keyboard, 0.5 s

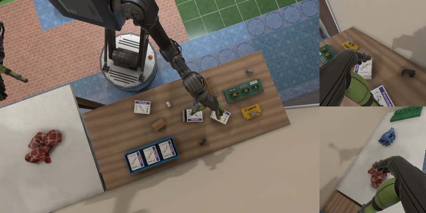R -548 648 113, 52 50 -69, -83 13 -54, 96, tips 15 -12 123, 21 106 124, 4 106 125, -13 107 122, -28 104 102. L 220 858 18, -6 85 -53, -99 0 12, 96, tips 15 20 119, 21 -111 122, 4 -114 121, -12 -114 118, -28 -109 99. Base. Camera 974, 0 100 7, 100 0 0

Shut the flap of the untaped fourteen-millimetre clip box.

R> a1 L> a44 f29 w1 q7
